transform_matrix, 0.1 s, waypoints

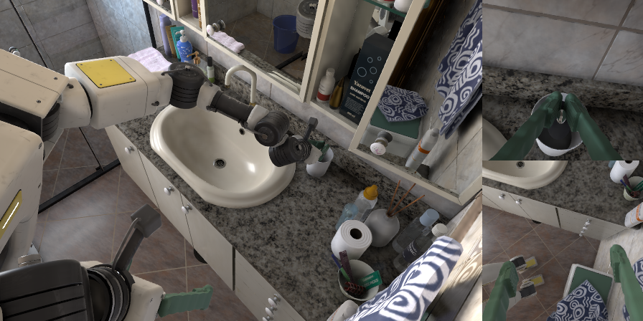R 428 -10 1272, 14 41 -90, 97 -25 4, 124. L 775 590 935, 57 61 -55, 73 -68 0, 3. Camera 553 -154 1770, -5 62 -79, 99 10 2
right matrix: 0.207 0.968 0.143 0.428 0.877 -0.249 0.411 -0.010 0.433 0.040 -0.900 1.272; gripper: 0.124
left matrix: 0.370 0.732 0.572 0.775 0.401 -0.682 0.612 0.590 0.838 0.003 -0.546 0.935; gripper: 0.003

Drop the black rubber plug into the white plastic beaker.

right matrix: 0.207 0.968 0.143 0.427 0.877 -0.249 0.411 -0.010 0.433 0.040 -0.900 1.272
left matrix: 0.381 0.720 0.581 0.775 0.395 -0.694 0.602 0.590 0.836 0.000 -0.549 0.920; gripper: 0.000
